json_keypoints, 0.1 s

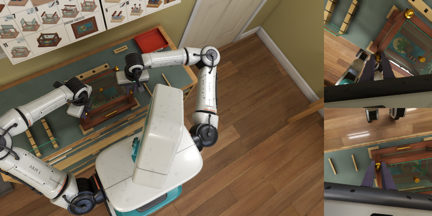R 394 -107 170, 0 0 -100, 24 97 0, 18. L 377 122 170, 0 0 -100, 72 -69 0, 18. Base. Camera -20 146 1237, 24 -30 -92, -45 -87 17
{"right": {"points": [394.7, -107.3, 289.9, 389.7, -125.9, 170.0, 398.9, -88.6, 169.9]}, "left": {"points": [377.5, 122.1, 290.3, 391.3, 108.7, 170.3, 363.5, 135.3, 170.3]}, "base": [0.0, 0.0, 0.000]}

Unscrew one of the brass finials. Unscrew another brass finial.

{"right": {"points": [394.6, -106.9, 289.9, 396.3, -117.1, 169.9, 392.1, -97.1, 169.9]}, "left": {"points": [377.3, 122.5, 289.1, 387.0, 119.1, 169.1, 367.5, 125.4, 169.1]}}
